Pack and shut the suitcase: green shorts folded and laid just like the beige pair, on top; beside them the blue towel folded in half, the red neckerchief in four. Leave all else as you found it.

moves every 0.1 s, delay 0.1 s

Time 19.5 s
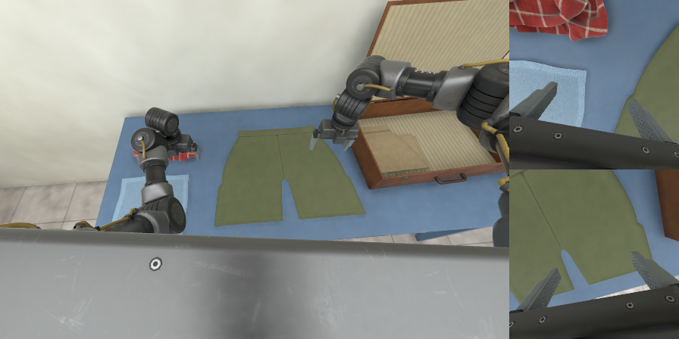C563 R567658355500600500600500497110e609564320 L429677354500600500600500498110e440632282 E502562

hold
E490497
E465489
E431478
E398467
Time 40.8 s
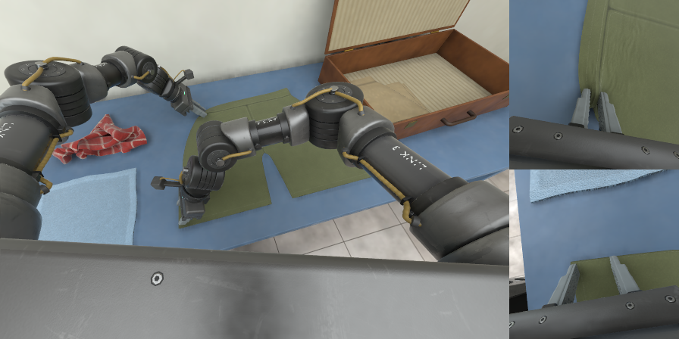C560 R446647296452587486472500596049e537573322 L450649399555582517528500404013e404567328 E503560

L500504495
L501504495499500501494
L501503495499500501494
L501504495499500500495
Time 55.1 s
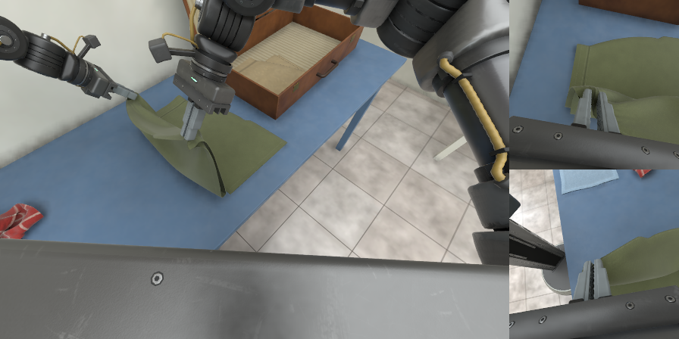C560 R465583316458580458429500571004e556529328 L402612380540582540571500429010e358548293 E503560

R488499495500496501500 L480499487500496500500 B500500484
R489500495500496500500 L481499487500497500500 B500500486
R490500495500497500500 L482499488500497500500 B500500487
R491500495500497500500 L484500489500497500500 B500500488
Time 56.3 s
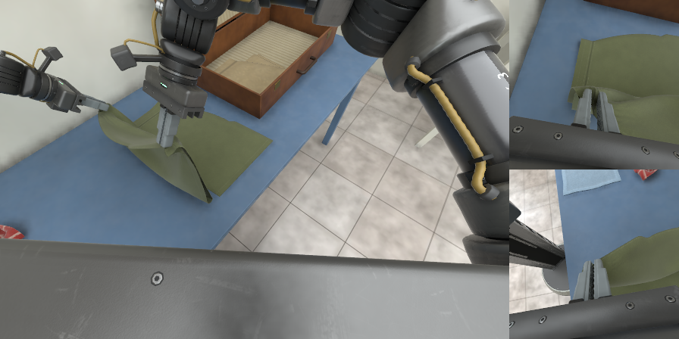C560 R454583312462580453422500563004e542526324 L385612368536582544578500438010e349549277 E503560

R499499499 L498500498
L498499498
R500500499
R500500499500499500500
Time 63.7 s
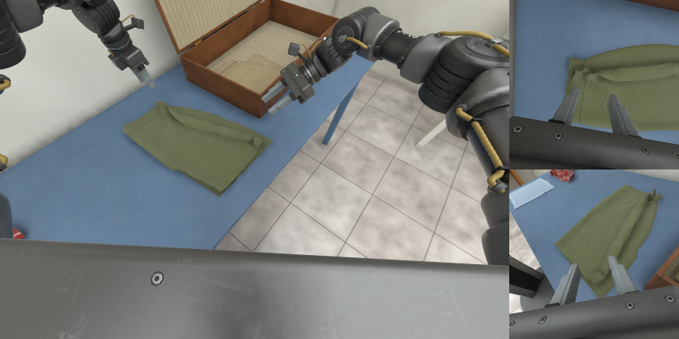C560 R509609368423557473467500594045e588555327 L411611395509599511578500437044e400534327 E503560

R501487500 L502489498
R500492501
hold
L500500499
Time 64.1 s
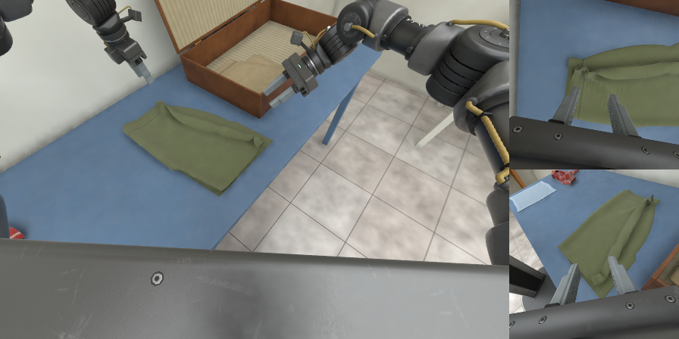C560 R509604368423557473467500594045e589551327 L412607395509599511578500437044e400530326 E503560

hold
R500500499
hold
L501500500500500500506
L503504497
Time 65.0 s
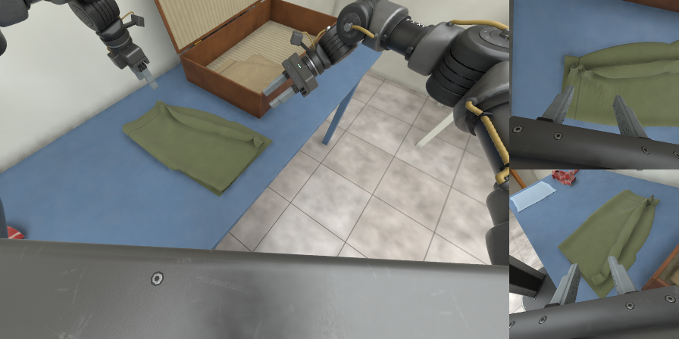C560 R509604368423557473467500594045e590551327 L415611391509599511578500437068e394532324 E503560

L515527480500500500517
L515529481
L514529482500500500517
L514530484
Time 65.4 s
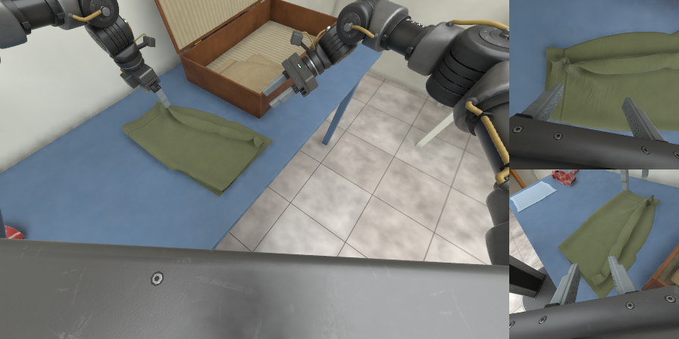C560 R509604368423557473467500594045e590551327 L420622383508599511578500438099e389539322 E503560

L513531486500500499504
L512533487
L511532489e501516501
L511530492500500500500
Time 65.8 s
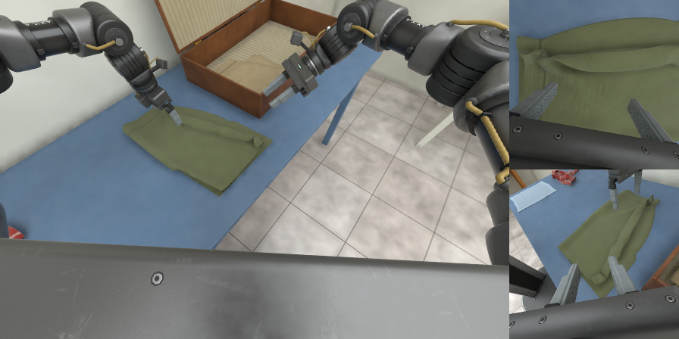C560 R509604368423557473467500594045e590551327 L425633378509599511578500438110e388545322 E503560

L510527494
L507522496
L505514499
L502507499
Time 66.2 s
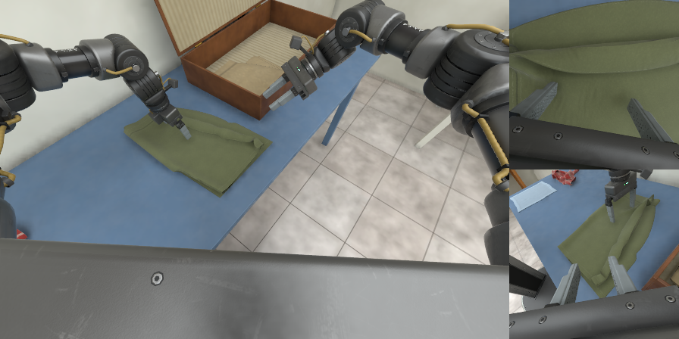C560 R509606368423557473467500594045e589552327 L429647375509599511579500438110e390553323 E503560

hold
L500500500
hold
hold
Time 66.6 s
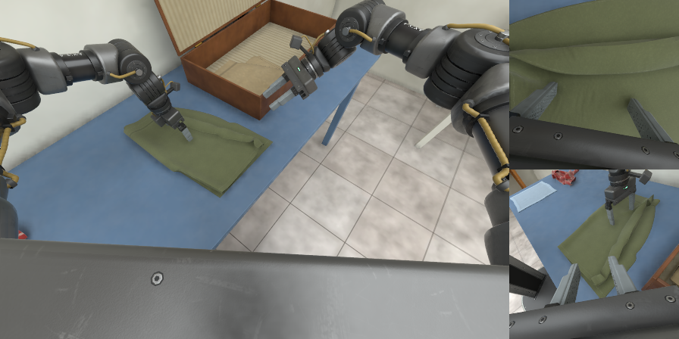C560 R509606368423557473467500594045e589552327 L430649375509599511579500438110e390554323 E503560

L502500501
L503500503
L505500506
L506500508
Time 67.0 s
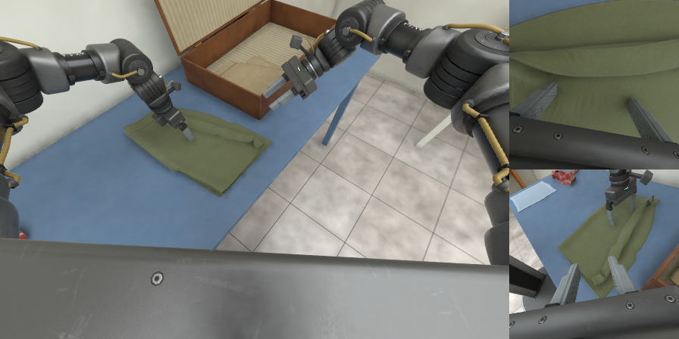C560 R509606368423557473467500594045e589552327 L431649377509599511578500438110e392555324 E503560

L508500510
L509500510500501500500
L510500511
L510500512
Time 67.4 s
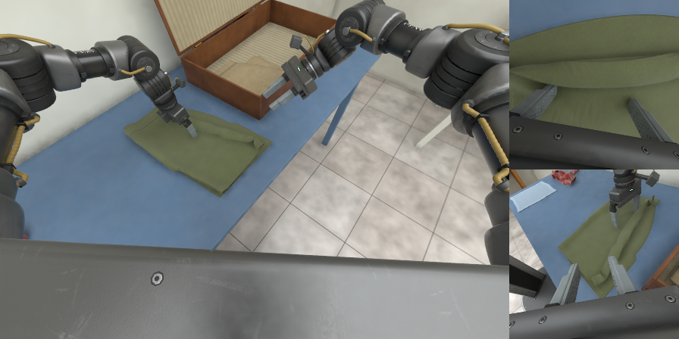C560 R509606368423557473467500594045e589552327 L434649380509599511578500437110e396555326 E503560

L509500512
L508500512
L508500512
L509499512
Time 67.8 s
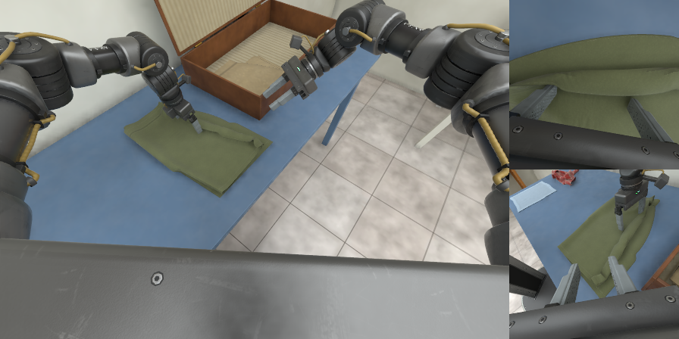C560 R509606368423557473467500594045e589552327 L438649386509599511578500437110e404556329 E503560

L509499512
L508500512
L508500512
L509500512
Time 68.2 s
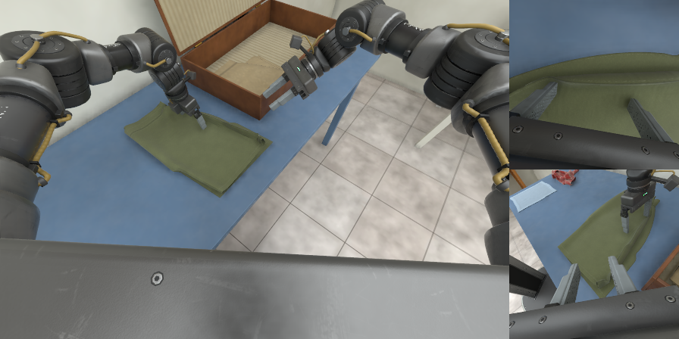C560 R509606368423557473467500594045e589552327 L441649391509599511578500437110e412557331 E503560

L509499513
L509499513
L509499513
L508500513
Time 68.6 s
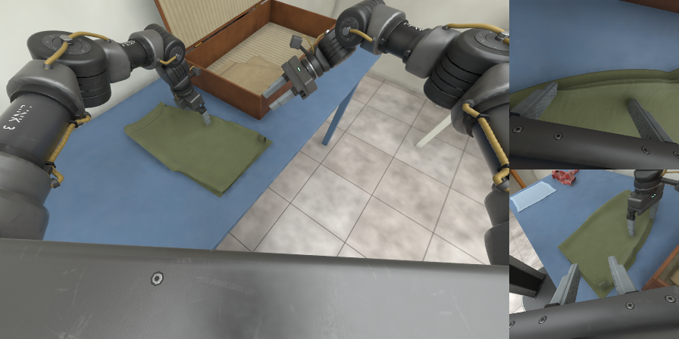C560 R509606368423557473467500594045e589552327 L445649396509599511578500437110e422558333 E503560

L508500513
L508499511
L508497510
L507494509
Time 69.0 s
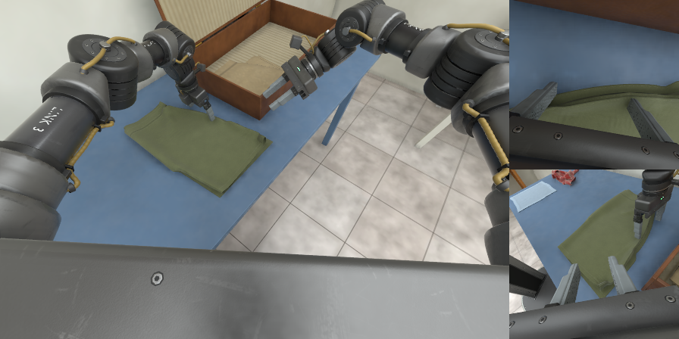C560 R509606368423557473467500594045e589552327 L447648400509599511578500437110e431560334 E503560

L507490509
L506487508
L505485506
L502486503
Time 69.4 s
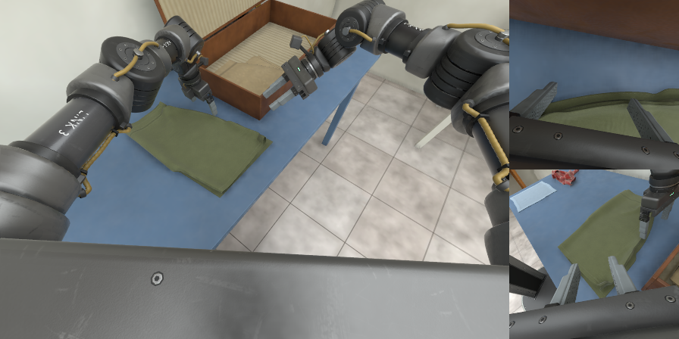C560 R509606368423557473467500594045e589552327 L450643404509599511578500437110e443561334 E503560

L501487501
L501486499
L502486497
L502486496
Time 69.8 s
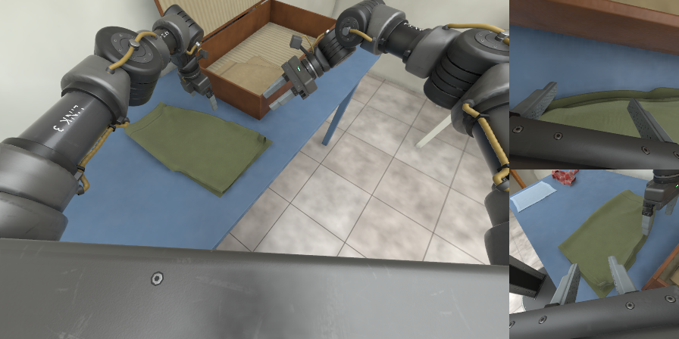C560 R509606368423557473467500594045e589552327 L451638404509599511578500437110e441556334 E503560

L501486495
L502486494
L502487493
L502488493
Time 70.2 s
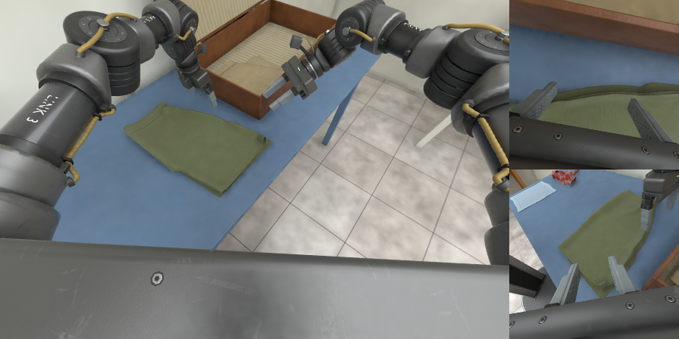C560 R509606368423557473467500594045e589552327 L452633402509599511578500437110e437552335 E503560

L501490494
L500493495
hold
hold
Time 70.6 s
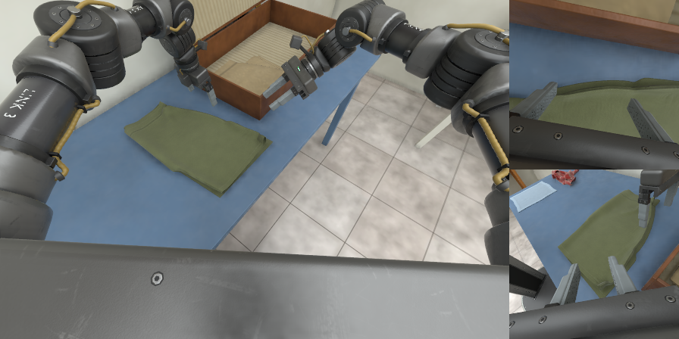C560 R509606368423557473467500594045e589552327 L452629400509599511578500437110e430548335 E503560

hold
R499500499500501499503 L501497498500502500500
R499501498500502497506 L500493495500505501496
R499501496500504494500 L500488492500508501500
R498501495501506492504 L500484489499511501497
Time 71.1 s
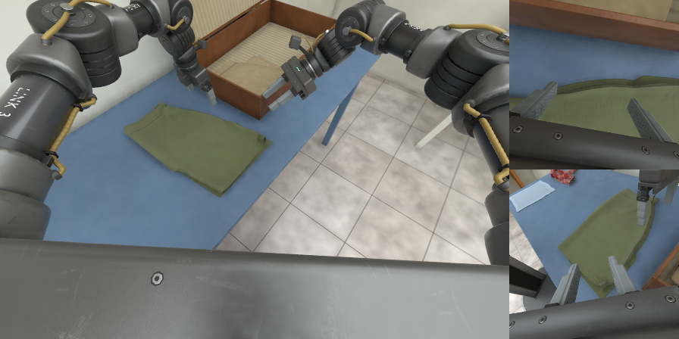C560 R509606367424559474469501595051e591552327 L452628399508599511575501434106e427546334 E503560

R498502494501507490500 L500481487499514502500
R497503493500508489505 L500480486499515502497e487478497
R497503493500508489500 L499483485499516502500e486477496
R497503493500508489503 L499486484499516502497
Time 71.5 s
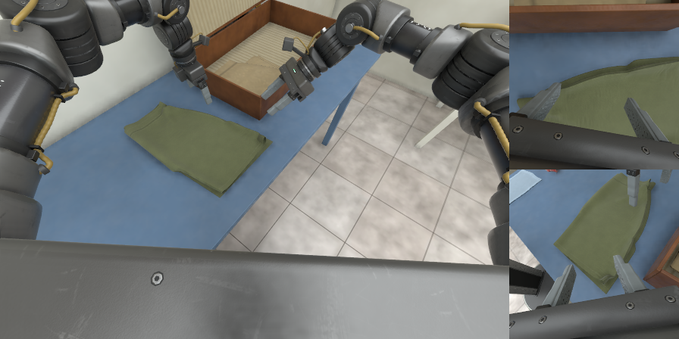C560 R508607365431570482479504598060e593552326 L452620394508599508561502421100e421538333 E503560

R498502493500508488500 L499489484499517502500
R498502493500508488503 L500491485499517501500
R498503493500508489500 L500493485499516501500
R497503492500508489503 L500493485499516502495e493486496
